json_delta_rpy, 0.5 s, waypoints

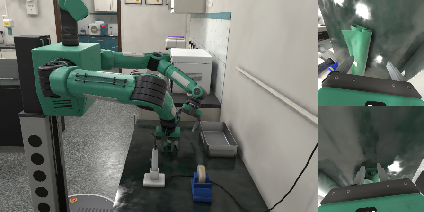R 509 -40 809, 0 29 -96, -100 -1 0, 36. L 604 185 829, -37 -30 -88, 92 0 -39, 100. Base. Camera 495 -1203 1421, -3 95 -32, 100 4 3

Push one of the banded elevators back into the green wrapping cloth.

{"right": {"position": {"x": -5.8, "y": -1.4, "z": -4.5}, "rotation": {"roll": -0.1, "pitch": 0.0, "yaw": 0.1}}, "left": {"position": {"x": 3.0, "y": 0.7, "z": -0.9}, "rotation": {"roll": 0.1, "pitch": 1.3, "yaw": 0.3}}, "base": {"forward": -0.1, "left": -0.1, "turn_left": 0.0}}
